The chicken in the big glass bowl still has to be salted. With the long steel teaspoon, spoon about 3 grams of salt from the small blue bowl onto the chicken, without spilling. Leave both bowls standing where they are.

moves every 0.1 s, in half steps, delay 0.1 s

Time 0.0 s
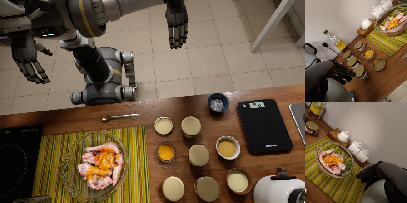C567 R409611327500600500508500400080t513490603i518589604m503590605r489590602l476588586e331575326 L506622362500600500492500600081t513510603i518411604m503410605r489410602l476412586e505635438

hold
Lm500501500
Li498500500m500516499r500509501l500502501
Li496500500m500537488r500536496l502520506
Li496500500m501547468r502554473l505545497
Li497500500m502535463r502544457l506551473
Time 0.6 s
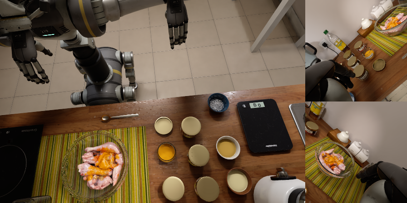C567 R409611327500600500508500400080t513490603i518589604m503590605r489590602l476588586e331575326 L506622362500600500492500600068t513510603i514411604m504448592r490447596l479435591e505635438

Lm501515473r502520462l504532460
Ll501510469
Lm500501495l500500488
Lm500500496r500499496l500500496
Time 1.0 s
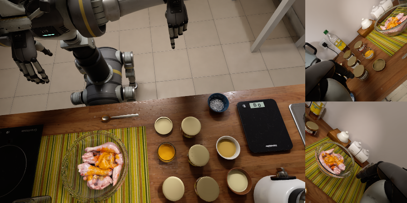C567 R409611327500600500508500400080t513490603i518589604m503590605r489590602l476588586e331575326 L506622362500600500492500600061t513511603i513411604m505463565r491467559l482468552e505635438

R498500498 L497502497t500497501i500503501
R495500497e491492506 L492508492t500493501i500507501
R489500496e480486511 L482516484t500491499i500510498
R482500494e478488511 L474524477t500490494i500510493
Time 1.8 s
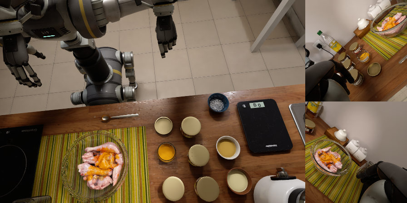C567 R401611324500600500508500400080t513490603i518589604m503590605r489590602l476588586e322574327 L495632351500600500491500600030t513490592i513432592m505463562r492466556l482468550e506635435

R466500485 L443552447t501490499i501510500
R466502485 L443552447t500496500i500505500
R465502483 L443554447500498500500i500505500e516494455
R465500483 L442552446e517486449
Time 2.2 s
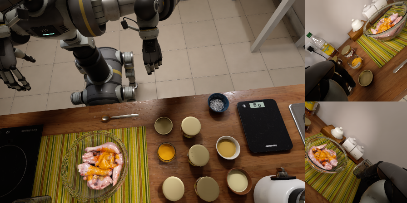C567 R394611321500600500508500400080t513490603i518589604m503590605r489590602l476588586e314576328 L482644339500600501490499600018t513482591i514441592m505463562r492466556l482468550e509634427

R466500485 L445550447t500499500e518478445
R466500487 L443552447500498500500t501496500i500501500e520476434
R466500485 L443552447t500499500i500501500e516470429
R465502483 L445556447t501496498i501505498m500500499r500500499l500499499e509468424
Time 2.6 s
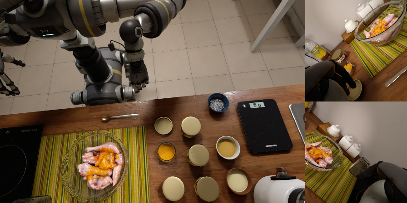C567 R386611317500600500508500400080t513490603i518589604m503590605r489590602l476588586e306579328 L470655327500600501489500599015t514480591i514443592m505463562r492466556l482468550e513628413

R465500483 L447556449t500499500i500500499m500500501r501500500l500499500
R466498487 L450558454498498500500t500498499i500502499m500500501r500500499
R469500491 L456562459t500500501i499498501r500500501e498472420
R475502489 L460566462i500499501e492468422
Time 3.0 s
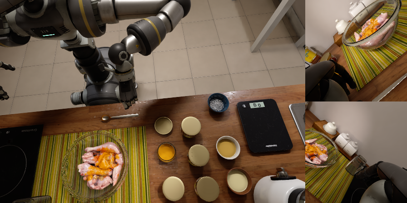C567 R379611314500600500508500400080t513490603i518589604m503590605r489590602l476588586e299582330 L459669317500600500488500599012t514478590i514444591m505463562r492466555l482467550e514622395

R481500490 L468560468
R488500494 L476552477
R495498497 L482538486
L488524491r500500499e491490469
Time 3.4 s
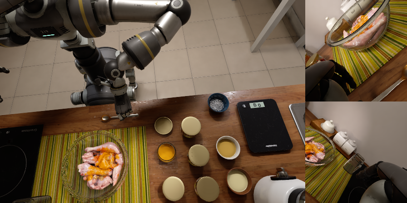C567 R376611313500600500508500400080t513490603i518589604m503590605r489590602l476588586e296583331 L453680311500600500488500599013t514479591i515443592m505463563r492466556l482467550e512618382

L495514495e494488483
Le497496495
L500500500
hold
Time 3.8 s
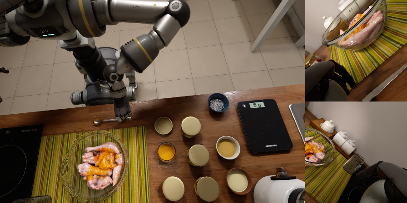C567 R376611313500600500508500400080t513490603i518589604m503590605r489590602l476588586e296583331 L452682310500600500488500599013t514479591i515443592m505463563r492466555l482467550e511616380

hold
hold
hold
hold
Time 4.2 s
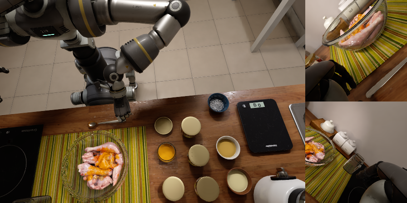C567 R376611313500600500508500400080t513490603i518589604m503590605r489590602l476588586e296583331 L452681310500600500488500599013t514479591i515443592m505463563r492466555l482467550e511616380

hold
hold
L488504494
L475508487
L460514478e472474433
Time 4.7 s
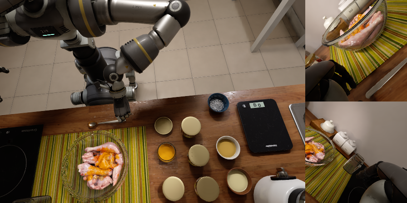C567 R376611313500600500508500400080t513490603i518589604m503590605r489590602l476588586e296583331 L450682310500600500488500599013t514479591i515443592m505463563r492466555l482467550e510615376

L449516475498500498500e463468418
L451520474e459472421
L459524481498498500500e460480433
L476528487e471492453
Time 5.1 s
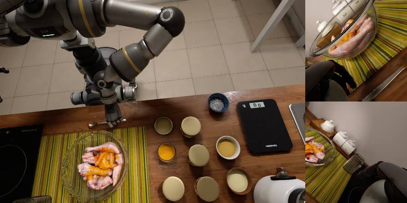C567 R376611313500600500508500400080t513490603i518589604m503590605r489590602l476588586e296583331 L441686304501600499488501599013t514479591i515443592m505463563r492466555l482467550e502609359

L491530496e481498471
L498526498e490498484
L500518500e491496490
L500514502
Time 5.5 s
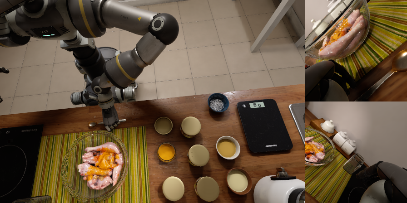C567 R376611313500600500508500400080t513490603i518589604m503590605r489590602l476588586e296583331 L438692303500600498488502599013t514479591i515443592m505463563r492466555l482467550e498608355

L500514500
L500514500
L500514500
L502514500
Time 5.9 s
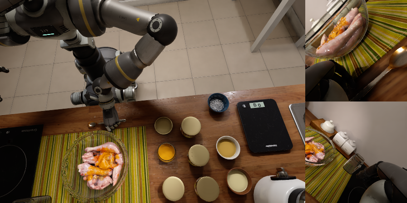C567 R376611313500600500508500400080t513490603i518589604m503590605r489590602l476588586e296583331 L438693303500600498488502599012t514478590i515443591m505463563r492466555l482467550e498609354

L502514500t501500501i499499501
hold
Li499499502
L502514500
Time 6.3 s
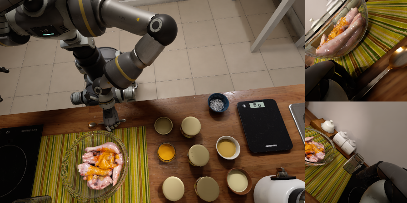C567 R376611313500600500508500400080t513490603i518589604m503590605r489590602l476588586e296583331 L438693303500600498488502599012t513478589i514443590m505463563r492466555l482467550e498609354

hold
Lt502501502i499498502
L500510502i499498503
L499504504t502502503
L499500504t501498501i500502501
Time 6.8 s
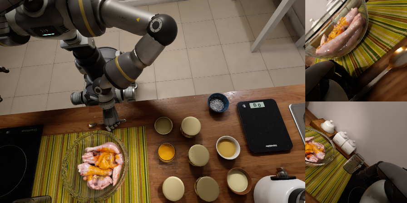C567 R376611313500600500508500400080t513490603i518589604m503590605r489590602l476588586e296583331 L438693303500600498488502599012t514478590i514443591m505463563r492466555l482467550e498609354

Lt500496500i500505500
Lt500495500
Li501505500
Lt500498500i501505500
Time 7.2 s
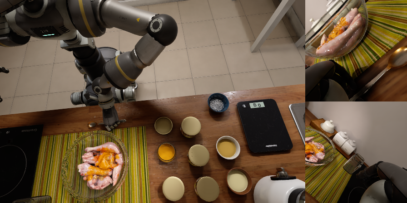C567 R376611313500600500508500400080t513490603i518589604m503590605r489590602l476588586e296583331 L438693304500600498488502599006t515474591i515447591m505463562r492466555l482467550e498608354

Li501505500
Lt500499500i500505500
Lt500498500i500505500
Lt500501500i500501500
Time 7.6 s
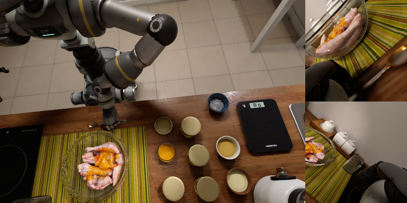C567 R376611313500600500508500400080t513490603i518589604m503590605r489590602l476588586e296583331 L438693304500600498488502599002t515472591i515453592m505463562r492466555l482467550e498608354

Lt500498498i500502498m500500499r500500499l501500499
Lt501497498i501503498m500500497r500500497l501500498
Lt501495498i501504498
L500498500m500500497l500500498
L500496500t500496499i500503499m500500497r500500498l500500498
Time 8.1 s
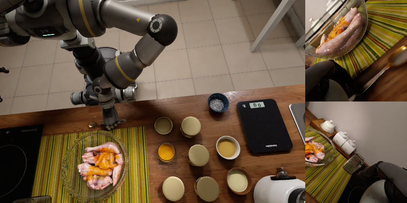C567 R376611313500600500508500400080t513490603i518589604m503590605r489590602l476588586e296583331 L438693304500600498488502599001t515472590i516453591m505463560r492466553l482467548e498608354

L500492500r500500498
L500488500m500500497r500500498l500500498
L500482500t500497499i501504498r500499498
L500478500t500497499m500500498l500500498
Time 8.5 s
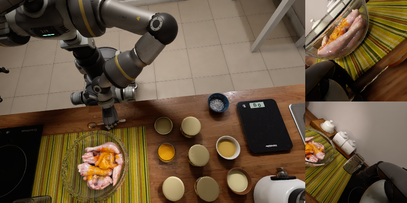C567 R376611313500600500508500400080t513490603i518589604m503590605r489590602l476588586e296583331 L438691304500600498488502599000t515469589i516455590m505463556r492467551l482467546e499607355

L500470500i500503500m500499498l500499498
L500460500r500499499
L500458500t500498500
L500464500t500497500i500503499
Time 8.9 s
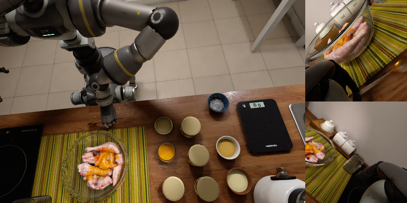C567 R376611313500600500508500400080t513490603i518589604m503590605r489590602l476588586e296583331 L438683304500600498487502599000t515468589i516457591m505462554r492465549l482466544e499602358

L500478498i501503498
L500492498t501496499i501504498r499499499
hold
hold
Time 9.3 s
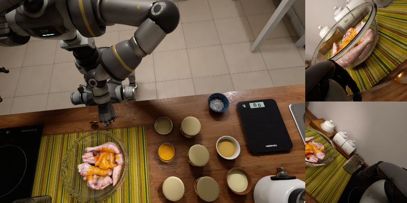C567 R376611313500600500508500400080t513490603i518589604m503590605r489590602l476588586e296583331 L438679304500600498488502599000t515468590i516457591m505462554r492464548l482466544e500601359

L505508503504500501500
L510518506511500502500
L514528509519498504500
L517536511525496502500
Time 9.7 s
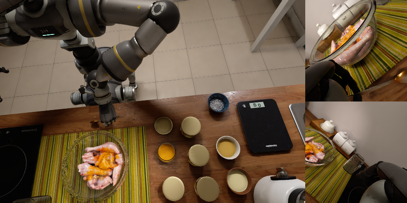C567 R376611313500600500508500400080t513490603i518589604m503590605r489590602l476588586e296583331 L439682305499600504487496599000t515468590i516457591m505462554r491464548l482466544e500601360

L519538510525498502500
L514534509521498503500
L510528508513498501500
L505520503506500501500
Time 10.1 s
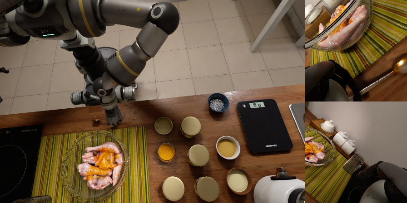C567 R376611313500600500508500400080t513490603i518589604m503590605r489590602l476588586e296583331 L443689307497598521485479597000t515468590i516457591m505462554r491464548l482466544e499602358

L500514500
L500508500t500497499i500503498
L500504500t500499500i500501500
Lt500501500i500499500
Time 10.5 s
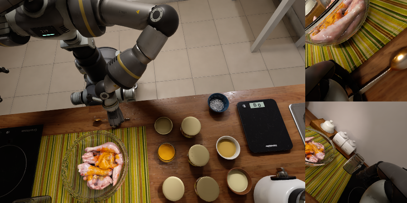C567 R376611313500600500508500400080t513490603i518589604m503590605r489590602l476588586e296583331 L443692308496597522486477596000t515468590i516457591m505462554r491464548l482466544e499603358

hold
Lt500501500i500499500
Lt500501500i500499500
Lt500504500i500497500
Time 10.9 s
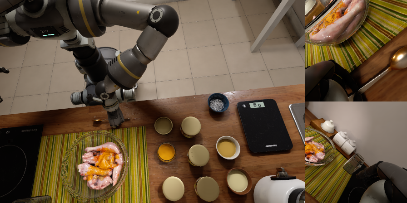C567 R376611313500600500508500400080t513490603i518589604m503590605r489590602l476588586e296583331 L443692308497597522486477596000t515469590i516455591m505462554r491464548l482466544e499603357

Lt500507500i499491500m500501502r500500501l500500501
Lt500510501i499489500m500500505l500501503
Lt499508500i498489500m500501506r501502503
Lt499504500i498491500m500500505r500501503
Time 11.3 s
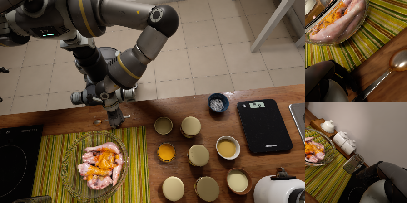C567 R376611313500600500508500400080t513490603i518589604m503590605r489590602l476588586e296583331 L443692308496597522486477596010t515477591i515447591m505463557r491464549l482466546e499603358

Li498493501m500500504l500500501
L500502500498500498500t500499500r500500502l500500501
L502502500487500497500i499496501l501500501
L502502498477500497500r500500502l501500501
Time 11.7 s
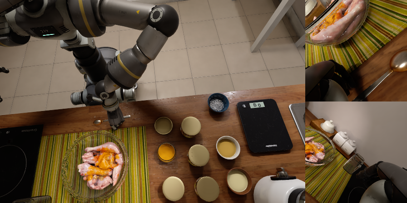C567 R376611313500600500508500400080t513490603i518589604m503590605r489590602l476588586e296583331 L443692308497598520486480597014t514479590i514441591m505463562r492465552l481467547e500604358

L502502498472500496500i499498501l500500501
L499500496472500496500i499500501r500500502l500500501
L500500498483500498500i500503500l500500501
hold
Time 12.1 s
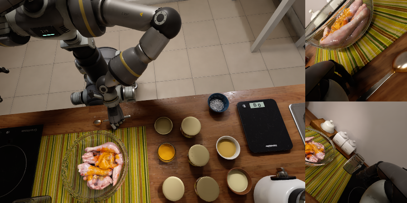C567 R376611313500600500508500400080t513490603i518589604m503590605r489590602l476588586e296583331 L443692307500600501486499599015t514479590i514439592m505463562r492466554l482467549e502608360

L500500500r500501501
Li500502500l501500501
Ll501501501
L499500504500498500500t500499500i500503499
L498500509500496500500t500500501i500501500
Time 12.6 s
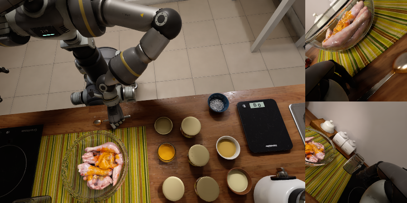C567 R376611313500600500508500400080t513490603i518589604m503590605r489590602l476588586e296583331 L443692307500600500485500599013t514479590i514442592m505463562r492466556l482467550e502608360

L498502511500496500500t500500501
L500506508500496500500t500501500
L501508504
L500506502
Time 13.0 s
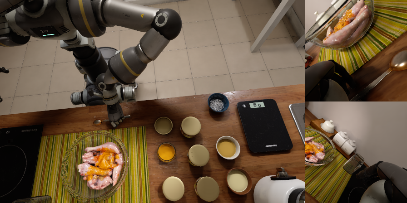C567 R376611313500600500508500400080t513490603i518589604m503590605r489590602l476588586e296583331 L443693308500600500482500598013t514479591i514443591m505463562r492467556l482467550e502609360

L500506502
Lt500499500
Li500500501
R500500500
hold
L500504502
L500502502t501499500i500501501
Lt501495500i501504501
hold
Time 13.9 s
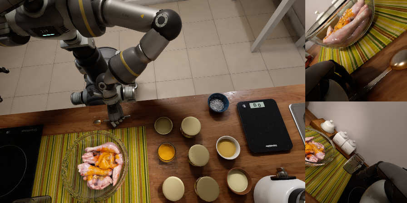C567 R376611313500600500508500400080t513490603i518589604m503590605r489590602l476588586e296583331 L443693308500600500482500598011t515477590i515444591m505463562r492467556l482467550e502609360

Li500505500
Li500505500
Li500505500
Lt500499500i501504501
